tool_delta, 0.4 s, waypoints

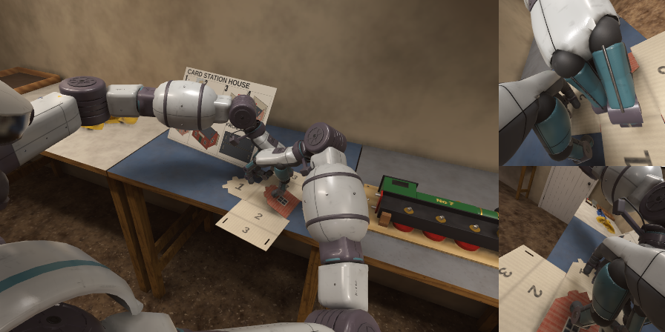R 53 565 725, -17 98 10, -86 -20 48, 40, tips 22 17 146, 22 99 146, 8 54 93. L 84 596 821, -6 99 16, -97 -9 21, 40, tips 22 -17 145, 22 -99 146, 8 -54 93. Base. Camera 615, 1 56 83, 100 -2 0

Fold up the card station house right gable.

R498503518500500500499t500500499i500500500m500500500 L501499508498500500505t500500500i499490501m500500500 B500500500
